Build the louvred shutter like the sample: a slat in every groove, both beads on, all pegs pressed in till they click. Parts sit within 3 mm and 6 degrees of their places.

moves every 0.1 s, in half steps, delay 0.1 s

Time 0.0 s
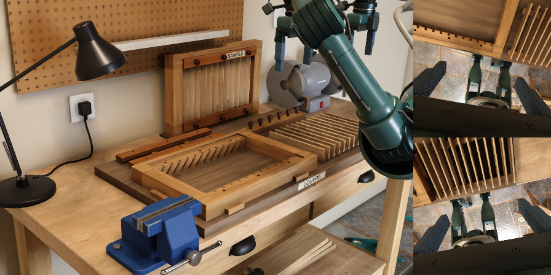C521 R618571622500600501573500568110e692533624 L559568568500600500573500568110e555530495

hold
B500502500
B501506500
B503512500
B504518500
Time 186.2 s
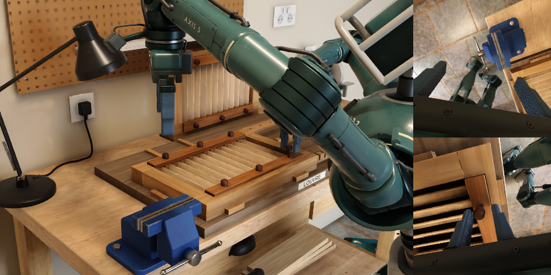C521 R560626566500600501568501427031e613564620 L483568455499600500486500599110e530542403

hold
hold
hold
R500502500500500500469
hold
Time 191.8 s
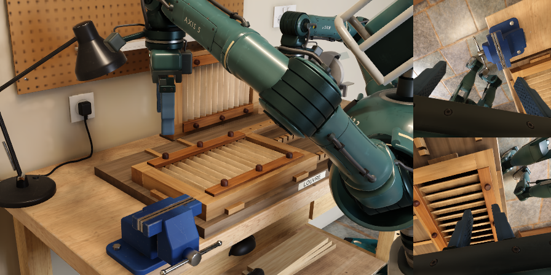C521 R558595569500600500568500427031e615554616 L483568455499600500486500599110e530542403

hold
hold
hold
hold
hold
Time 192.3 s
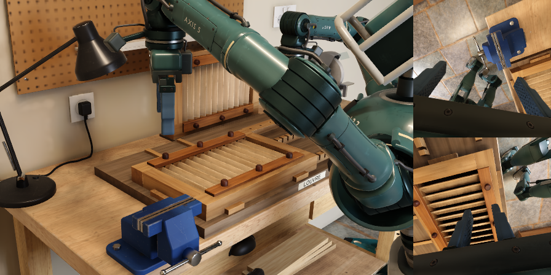C521 R558595569500600500568500427031e615554616 L483568455499600500486500599110e530542403

done
